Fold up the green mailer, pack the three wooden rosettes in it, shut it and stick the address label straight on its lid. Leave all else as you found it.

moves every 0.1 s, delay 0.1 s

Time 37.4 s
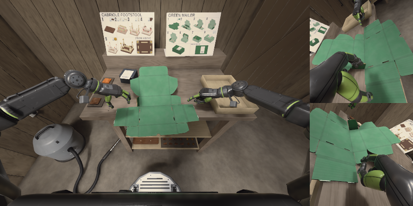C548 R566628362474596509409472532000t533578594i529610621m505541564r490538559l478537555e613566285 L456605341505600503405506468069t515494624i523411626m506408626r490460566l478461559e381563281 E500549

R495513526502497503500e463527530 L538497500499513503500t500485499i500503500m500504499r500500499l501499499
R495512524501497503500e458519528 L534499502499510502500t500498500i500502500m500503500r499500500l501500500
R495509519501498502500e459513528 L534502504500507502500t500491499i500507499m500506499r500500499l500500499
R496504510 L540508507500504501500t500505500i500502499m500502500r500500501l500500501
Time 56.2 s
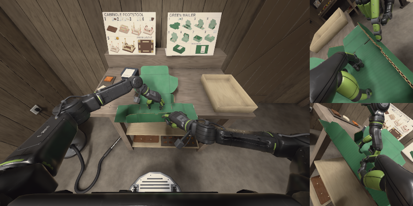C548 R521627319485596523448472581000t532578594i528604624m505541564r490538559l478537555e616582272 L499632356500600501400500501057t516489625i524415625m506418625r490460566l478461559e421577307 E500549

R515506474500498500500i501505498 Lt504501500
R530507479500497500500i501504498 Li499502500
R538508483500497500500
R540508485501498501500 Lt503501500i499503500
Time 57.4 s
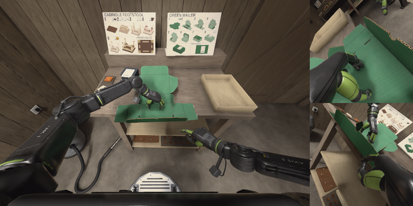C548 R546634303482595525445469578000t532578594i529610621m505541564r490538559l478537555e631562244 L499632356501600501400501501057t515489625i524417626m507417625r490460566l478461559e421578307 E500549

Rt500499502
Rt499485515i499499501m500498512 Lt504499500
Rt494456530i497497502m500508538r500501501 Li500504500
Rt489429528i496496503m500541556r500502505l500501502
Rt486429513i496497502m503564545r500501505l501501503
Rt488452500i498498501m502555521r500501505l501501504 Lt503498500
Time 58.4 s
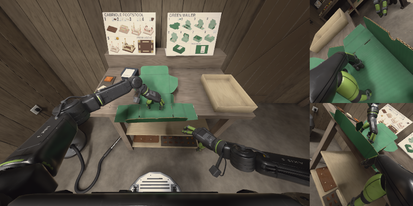C548 R546634303482595525445469578096t515488623i524604625m506605626r490540566l479538559e631562244 L498632356500600501400500501056t515489624i524420625m507417625r490460566l478461559e421578307 E500549

Lm499501500
R499502508500499500500
R500507522500497500500 Lt503498501i500500501
R502507529t500502501i500501500m500498501 Lt504498501
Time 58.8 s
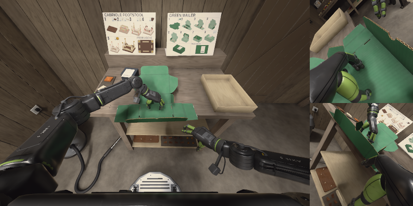C548 R546635308482595525444469577096t515488623i524604625m506606625r490540566l479539560e630564247 L498632356500600501400500501055t515489624i524420625m506417625r490460566l478461559e421578307 E500549

R507502527500499500500i500501500
R508497524t500506502i500499501 Li500499501
R505494525t500518503i500493502m500493500r500500498l500500498 Li500499500
R500492525t500505500i500495500m500496499r499500500l501500500 Li500498500
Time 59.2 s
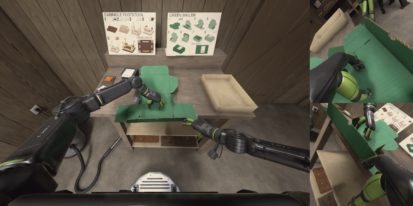C548 R549635319481595524443469576091t515496625i524601626m506602626r490540566l479539559e630566251 L498632356501600501400501501055t515488625i524420626m506418625r490460566l478461559e421578307 E500549

R495492523t500499499m500496500e496501517
R492492520t500497499i500498499m500497500r500500501l500500501e495500519 Li500498500
R491491518498500498500t500502500i500499500e495499519 Li500497500
R489490514496502497500t500516501i500493501m500493499r500500498l500500498e494499520
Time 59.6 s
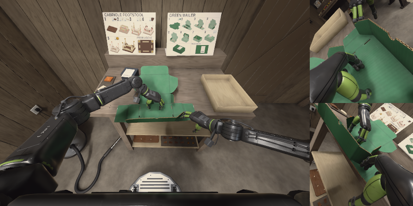C548 R547632328482596523442471576083t515498625i524597625m507595626r490540566l479539560e628566259 L498632356500600501400500501055t515488624i524419625m506418625r490460566l478461559e421578307 E500549

R488488511494505496500t501532499i499485502m499486499r500500497e493499521
R486487507493508495500t501531498i499484501m499485499r500500497l501500497 Lt503500500i499497500
R484486506492511495500t502533492i499480498m500482497r500500497
R483486504492513495500t499481500i501504499m501506501r500500502l500500502 Li499496500
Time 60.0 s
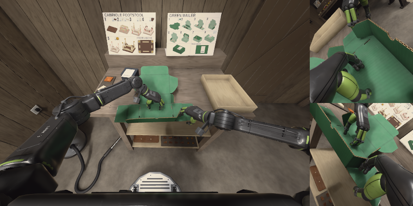C548 R542628332491599514450483585029t516534623i522577626m506577624r490540563l479539557e624567269 L498632356500600501400500501055t515488624i523419625m506418625r490460566l478461559e421578307 E500549

R482487504492515495500i502511499r500500502l500500502 Lt503500501
R481489504492516496500t499476502i502511499m500508501
R481490504492516497500i501504499r500500501l500500501 Li500496501
R482493503493516498500t500502500i501498500m500496500r500500501
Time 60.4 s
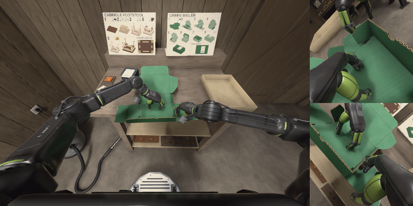C548 R535623333499600503471497596061t515510624i524586625m506585625r490540565l479539559e615569282 L498632356500600501400500501056t515488625i523417625m506418625r490460566l478461559e421578307 E500549

R483496502497515499500t500502500i500497500e478504525 Lt503500500
R485499501499511500500t500505500i500495500m500495500 Li501498500
R489500501500506500500i500495500 Lt503501500
R490501502t500511499i499495500m500495499r500500499l500500499 Li501499500
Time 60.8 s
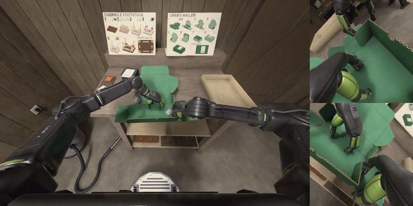C548 R529622334500600500487500599052t515514624i524581625m506580625r490540566l479539559e607571290 L499632356501600501400501501056t516488624i523416626m506418625r490460566l478461559e421578307 E500549

R488503504500501500500t502526495i499488499m499488497r500500497l500500498
R486505505t503540487i498480496m499480494l501500497
R486505505t504538485i499479495m499480494r500500497 Lt502501500i501499500
R488503504t505532485i499480494m500484495r500500497l501501497
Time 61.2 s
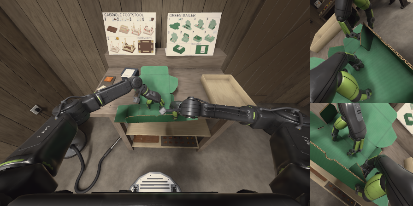C548 R524624336500600500489500599015t513534621i522568624m505560620r490540563l479539557e602573294 L498632356500600501400500501058t515491624i523418625m506418625r490460566l478461559e421578307 E500549

R490501502t507529487i499481495m500491498r500500497 Li501498500
R492501500t507524490i499485496m500494499r500500497l500501498 Lt503496500
R493499498t505514495i500494499m500494500r500501497l500500498 Lt503495501
R493500497t507519492i499492498m500489496l500500498 Lt503494501i501496501
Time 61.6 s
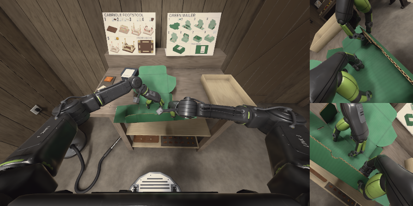C548 R522625336500600500489500599001t513542619i522559623m506556620r490540559l479540554e600574295 L498632356501600501400501501059t515493624i523419625m506418625r490460566l478461559e421578307 E500549

R493500496t507517493i499493498m500490496r500501498l500501498 Lt503493501
R494501496t507516495i499492499m499490496
R494501496t506511497i500495499m499494498r499501498l500501499 Lt504492500i501495500
R495501495t507521490i499489496m499486493 Lt504491500i501495500
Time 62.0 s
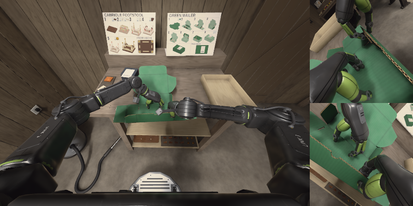C548 R522624335500600500489500599001t513541621i522558624m506555622r490541557l478541552e600574295 L498632356501600501400501501059t515492625i524419626m506418625r490460566l478461559e421578307 E500549

R495502494t509529484i499486494m499483490r499501499 Li501494500
R495502495t508531483i498484494m497481489r500501500 Lt504490500
R495502495i498485494
R496502495t509532482 Lt504489499
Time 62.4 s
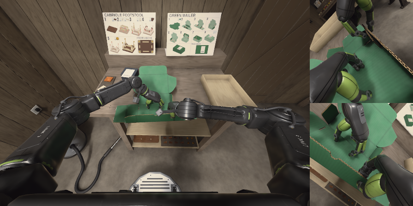C548 R522624334500600501489499599000t513541622i522557624m506554621r490542556l478541551e600574295 L498632356500600501400500501058t515491625i524418625m506418625r490460566l478461559e421578307 E500549

R496503495i499486494
Lt503489499
R496503496 Li500495501
R496503497t505518493i499493498m499490495
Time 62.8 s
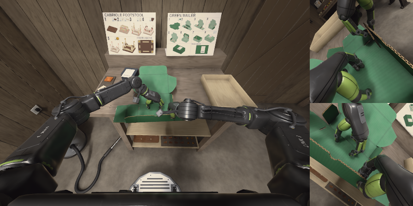C548 R522624333500600501489499599000t514540622i523556624m506554621r490542556l478541551e601574295 L498632356501600501400501501055t516488624i524418625m506418625r490460566l478461559e421578307 E500549

R495503499t499500500i499500500m500499500 Lt502492500
R495503500t500498500i500502500m500502500 Li500493500
R496503501t501498500i500503500m500504500 Lt501495501
R499501503m500503500 Lt501497501
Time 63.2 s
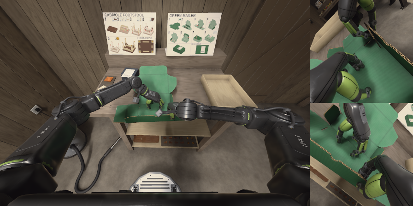C548 R521625334500600500488500599006t513536623i522559624m506555621r490542556l478541551e600575295 L498632356501600501400501501052t516484624i524417626m506418625r490460566l478461559e421578307 E500549

R500499503
R501499503t501488500i500513500m501511502r500499502l500499501 Lt500499500
R501499503t502485501i501516501m500513503r500498506l501497503 Lt500499500i499500500
R501500503t502484501i501517501m500512503l501498505 Lt500499500i500501500
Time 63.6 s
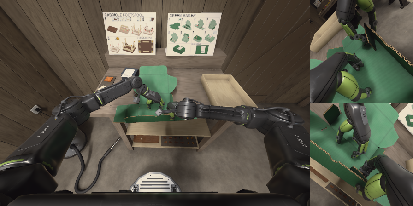C548 R522625335500600500488500599028t514526623i523571625m506566623r490541559l478540553e600575295 L498632356500600501400500501055t516486624i524414626m506418625r490460566l478461559e421578307 E500549

R502500502t501493501i501505501 Lt500500501i500501500
R502499502t500500501i501499500r500500502l500499503 Li500502500
R502499502m500501500r500500502l500500502
R505498501t500497500i500504500m500507500r500500502 Lt499500500i500502500
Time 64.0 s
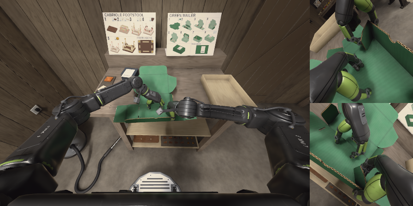C548 R522625336500600500488500599040t515519625i524576625m506571625r490540563l479538557e601574295 L499632356500600501400500501056t516487625i523415625m506418625r490460566l478461559e421578307 E500549

R511496498t499496499r500500502l501500502 Li500502500
R515494496t499495499r500500502e513491492 Lt499500500
R517493495t500498500l500500501 Lt499500500i500503500
R516495495500496500500t500496500i500504500m500505500 Lt499500500
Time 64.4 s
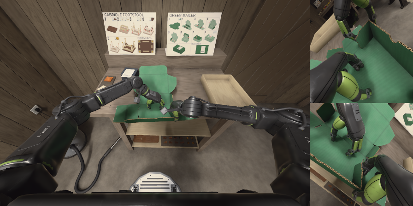C548 R528623335500600500488500599050t515514624i524580625m506578625r490540566l479538559e606571291 L499632356500600501400500501056t515488625i523416625m506418625r490460566l478461559e421578307 E500549

R515498496500489500500i500502500
R514499498500485500500m500503500 Lt499500500i500503500
R513500498500483499500
R514500497501484500500t500489500i500510500m500511500 Lt499500500i501503500
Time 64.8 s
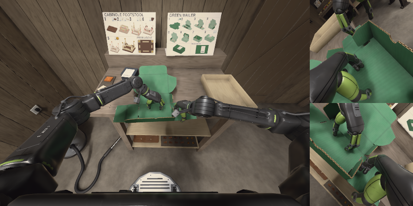C548 R535622334500600500468500595056t515511624i524583625m506582625r490540566l478539559e614567283 L499632356500600501400500501056t515489624i523417625m506418625r490460566l478461559e421578307 E500549

R515500497501485501500t500482500i500518500m500518500 Lt499500500i501504500
R519501494504490502500
R526503491510498504500
R530504488514503506500i500501500
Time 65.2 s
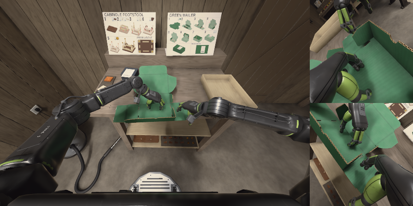C548 R544623332496600508456491589091t515494624i524601625m506600625r490540566l478539559e623565270 L499632355500600501400500501056t516489624i524417625m506418625r490460566l478461559e421578307 E500549

R531503487515504507500
R530503488514505507500
R530504488514505506500
R523504490511503505500
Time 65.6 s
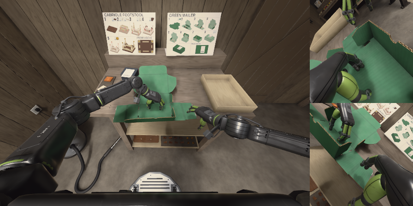C548 R557625328488595530464468588092t515493624i524600626m506600625r490540566l478539559e630561250 L499632356500600501400500501056t515489624i524418625m506418625r490460566l478461559e421578307 E500549

R510501495
Li500503500
R499499501
hold
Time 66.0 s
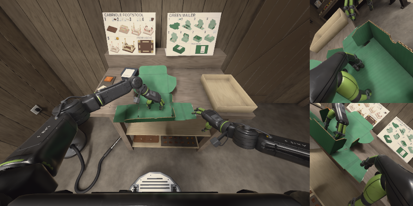C548 R560625326486593534466463586092t515493624i524600626m506600625r490540566l478539559e631559246 L499632356500600501400500501056t515489624i524418625m506418625r490460566l478461559e421578307 E500549

R501502498503501500500
R502508493508503502500 L497510497500502500500t499500501
R503513489511504503500 L498510497500503500500i499503501
R503514488512504504500 L498509496500504500500
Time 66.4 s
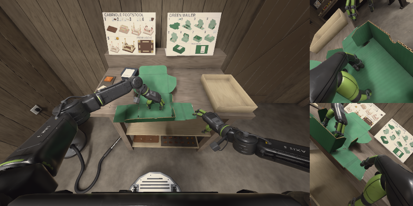C548 R562628324485589544470454583092t515493624i524600626m506600625r490540566l478539559e631561245 L499632356500600501400500503056t515489625i523419625m506418625r490460566l478461559e421578307 E500549

R502513489513504504500 L498509496499504500500
R501513489513503504500 L498509497499504500500i501501500
R502513489512503504500 L498509496500504500500t499498500
R502513489512504504500 L499509496500504500500i502500500
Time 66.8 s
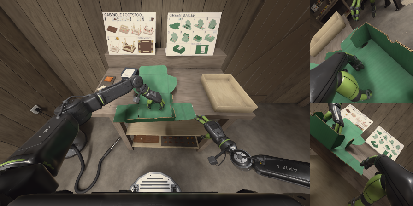C548 R563634320483578561478437574092t515493624i524600626m506600625r490540566l478539559e630566244 L499632355501600501400501508056t515490625i523420626m506418625r490460566l478461559e422578307 E500549

R501511490511503503500 Li502499500
L498509497499502500500t498496500i502498500
Li502497500
R499499501500500500500 Lt498495499
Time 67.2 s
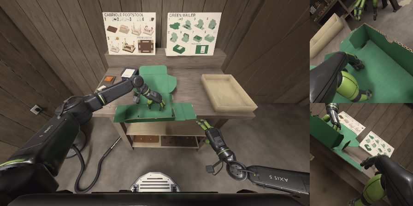C548 R563636318482571568482429568092t515493624i524600626m506600625r490540566l478539559e629571245 L499632355500600500401500510057t515491625i524420625m506418625r490460566l478461559e423578308 E500549

Li501497500
Lt499495499
R498507502503500501500 Li501497500
R497524507509500502500 Lt499494500
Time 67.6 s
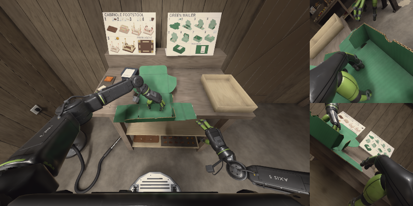C548 R563638318481569570482428567092t515493624i524600626m506600625r490540566l478539559e629573245 L499632355501600500401501510057t515490624i524419625m506418625r490460566l478461559e423578307 E500549

R494535511512500503500 Lm501500500
R492536514512500503500 Li500497500
R491526517510500503500 Lm501500501
R491511523 Lt499493501i500496501
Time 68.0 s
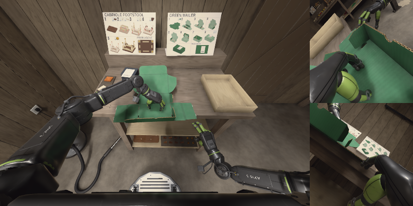C548 R560651325478555580486417553092t515493624i524600626m506600625r490540566l478539559e620591250 L499632355500600500401500510057t515490624i524419625m506418625r490460566l478461559e423578307 E500549

R493495523500501500500
R496480512497502499500
R497470503495503498500 Lt499493500
R497467501494502498500m500501500
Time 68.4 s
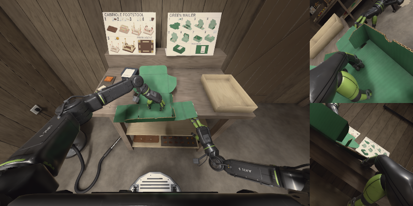C548 R558645331481558579487418556092t515493624i524600626m506599625r490540566l478539559e621588252 L499632355500600501401500510057t515489625i524417626m507418626r490460566l478461559e423578307 E500549

R495467502492501498500 Lt499493499
R493467503490501497500
R490468504487500497500m500502500 Lt499492499
R488470505486500497500
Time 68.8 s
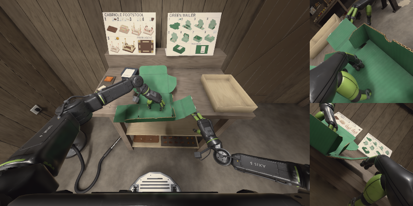C548 R556632332484570570485429568092t515493624i524600626m506600625r490540566l478539559e626578251 L499632355501600501401501510056t515488624i524417626m507418626r490460566l478461559e423578307 E500549

R487472505485500497500
R486473504484500497500 Li500498500
R483474504484500496500m500499500 Lt500494500
R479476505485500496500i500501499 Lt500495500
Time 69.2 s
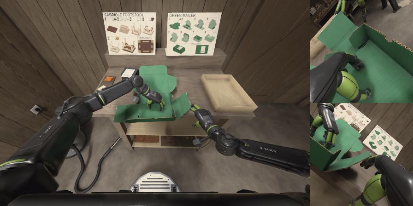C548 R550620333488585552482447583092t515493624i524600626m506601625r490540566l478539559e627573256 L499632355501600501401501511055t514487624i524418626m507418625r490460566l478461559e423578307 E500549

R475479505485500497500
R473481504486500497500 Li499498499m500500499
R471484503488499497500i500502500e480502540
R469487503490499497500 Lt500496501m499499500
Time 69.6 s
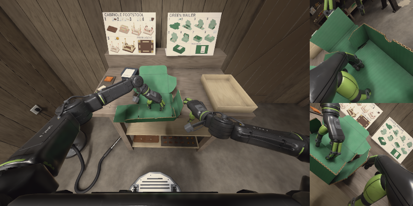C548 R539613334492594534479466592092t515493624i523600625m506600625r490540566l478539559e620574271 L499632355500600501401500511055t514487624i523417625m507418625r490460566l478461559e423578307 E500549

R475491502492500498500 Li500499500
R487496500 Lm500500501
R502500499500500500500i501501500 Lt501496500i501501501
R517505499503500501500i501500500
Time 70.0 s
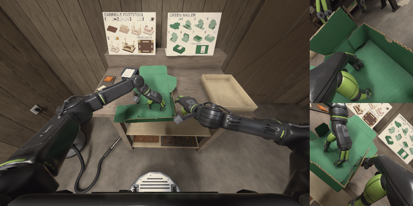C548 R533611334494596527479472594093t515493624i523601625m506600625r490540566l478539559e616575278 L500632354500600501401500511056t515488625i523416625m506418625r490460566l478461559e424578307 E500549

R527509498504500501500i501500500 Li500502500
R529510497504500501500i501499500 Lt501497500i500502500
R528512498504500501500 Li500502500
R525516498504500501500 Li500502500m500499500
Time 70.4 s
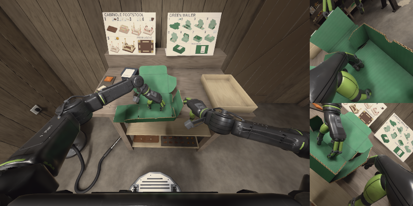C548 R545615334492594533479466592092t515493624i524601625m506600625r490540566l478539559e624572265 L500632355500600501401500511056t515488625i524417625m506418625r490460566l478461559e423578307 E500549

R522520498505500501500
R520522498505500501500
R516518498504500501500
R508509499502500500500i499500500 Li500502500
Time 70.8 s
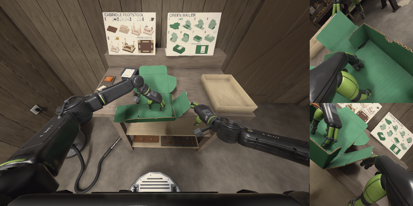C548 R554624334491592539480460589092t515493624i524600625m506600625r490540566l478539559e627570255 L500632355500600501401500511056t515489625i524417625m506418625r490460566l478461559e423578307 E500549

hold
Lm500498501
Lt502496500
L498505497i500503501
Ri501500500 L498497497
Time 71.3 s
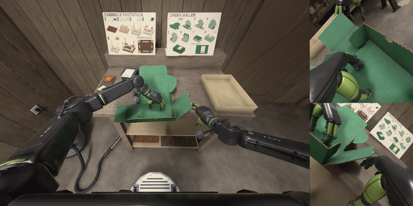C548 R555625334491591540480459589092t515493624i523600625m506600625r490540566l478539559e628570255 L500632354500600501401500511056t515488625i524417625m506418625r490460566l478461559e423578307 E500549

L498488497t502497499
L499480498t500501500i500501500
L494474500500497500500t499503500i500498499m500501499
L483468504498493500500t499503500
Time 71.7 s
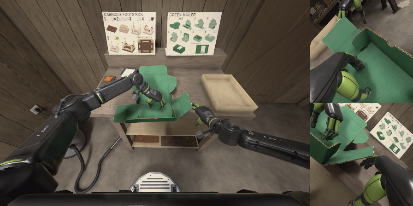C548 R555625333491591540480459589092t515493624i524600625m506600625r490540566l478539559e628570254 L498625354500600500400500509054t516487624i524419626m506417626r490460566l478461559e421575307 E500549

L474463507497489500500t499502500e480480499
L472461508496487500500e478478497
L469468510496490500500t500495500i500511500m500510500e484483498
L464481514494497500500t500497500i500502500m500502500e493489499
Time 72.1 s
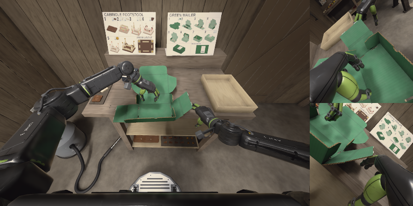C548 R555625333491591540480459589092t515493624i524600625m506600625r490540566l478539559e628570254 L487610358501600495400500493053t515487624i524420625m506420625r490460566l478461559e412567306 E500549

L461494517494503499500t501482498i499507500m500507499r500500498l501500499
L464502517494505499500t500496500i500505500m500505500r499500500l501500500
L472512512495504500500t499497500i500505500m500504500
L486523505t499499500r500500501l500500501
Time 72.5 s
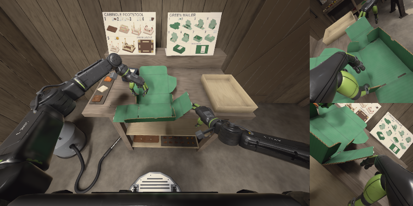C548 R555625333491591540480459589092t515493624i524600625m506600625r490540566l478539559e628570254 L472611364501599486400501497036t515479624i523428625m506427625r490460566l479461559e414566307 E500549

L497529500t501481496i499508498m500507498r500500498l500500499
L500524499t500497500i500502500m500502500r501500500l500501500
L500515499t501489498i500507499m500508499r500500498l500500498
L500507499t499510502i501496501m500498501r500500501l500500501
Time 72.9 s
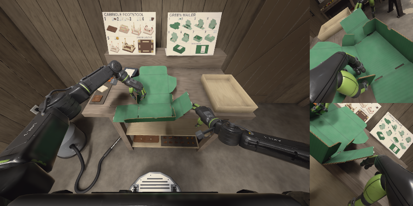C548 R555625333491591540480459589092t515493624i524600625m506600625r490540566l478539559e628570254 L471621365501599486400501498022t515469623i523433625m506431624r490460565l479461559e416571307 E500549

L499501499m500497501
hold
Lt500496500i500504500m500504500
Lt500495500i500505500m500505500
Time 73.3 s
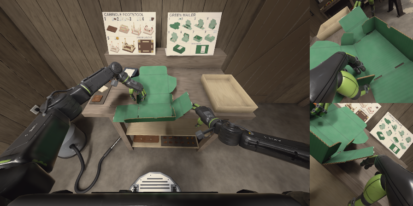C548 R555625333491591540480459589092t515493624i524600625m506600625r490540566l478539559e628570254 L471622365501599486400500498031t515476624i524430625m506430625r490460566l478461560e416571307 E500549

Lt500495500i500505500m500505500
Lt500496500i500505500m500505500
Li500505500m500505500
Lt500497500i500505500m500505500
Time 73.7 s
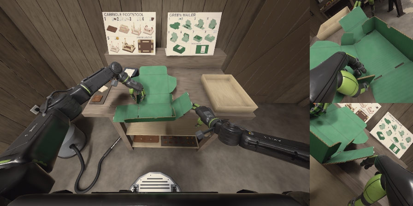C548 R555625333491591540480459589092t515493624i524600625m506600625r490540566l478539559e628570254 L471622365501599486400500498017t515470624i524437625m506437625r490460566l478461560e416571307 E500549

Lt500497500i500505500m500505500
Lt500496500i500505500m500505500
Lt500496500i500505500m500505500
Lt500496500i500505500m500505500
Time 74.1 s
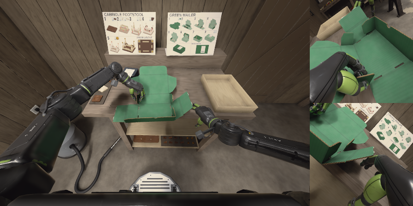C548 R555625333491591540480459589092t515493624i524600625m506600625r490540566l478539559e628570254 L471622365501599486400500498008t515466624i524443626m506443625r490460566l478461560e416571307 E500549

Lt500496500i500505500m500505500
Lt500495500i500505500m500505500
Lt500495500
Lt501486495i498507497m500506497r500500499l501500499
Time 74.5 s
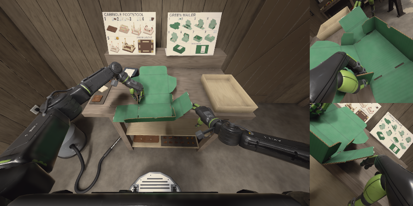C548 R555625333491591540480459589092t515493624i524600625m506600625r490540566l478539559e628570254 L471621365501599486400500498000t515463625i525448626m506448626r490460566l478461560e416571307 E500549

Lt504471485i496514492m499513491r500500497l501500497
Lt506459474i494521488m498519486
Lt506460475m499518487r500500497l501500497
Lt506460476i493520490m500518488r500500497l501500497
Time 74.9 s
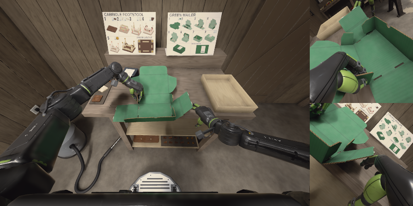C548 R555625333491591540480459589092t515493624i524600625m506600625r490540566l478539559e628570254 L471622365501599486400500498000t515460623i523449625m505449624r490460563l479461557e416571307 E500549

Lt506461477
Li494522489r500500497l500500498
hold
Li494521489m498518489r500499497l500499498
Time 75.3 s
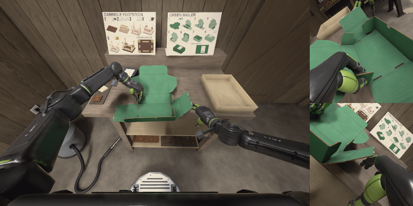C548 R555625333491591540480459589092t515493624i524600625m506600625r490540566l478539559e628570254 L471622365501599486400500498000t515461624i524449625m506449624r490460559l479461554e416571307 E500549

hold
hold
Lr499499499l500499499
hold
hold
Lr500499499l500499499
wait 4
L499499498
hold
